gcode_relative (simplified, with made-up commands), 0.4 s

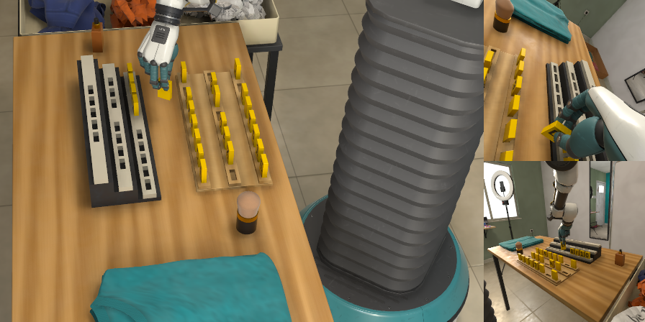R 338 -519 122, 1 0 -100, 98 19 1, 6, tips 15 36 124, 24 57 126, 6 57 126, -10 43 56, -22 42 51. Base. Camera 1541 267 1322, -64 -30 -71, -48 87 6

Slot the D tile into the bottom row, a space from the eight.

G91 G1 X34.9 Y-3.6 Z-3.9 A-0.4 B0.2 C-23.0 S0.0
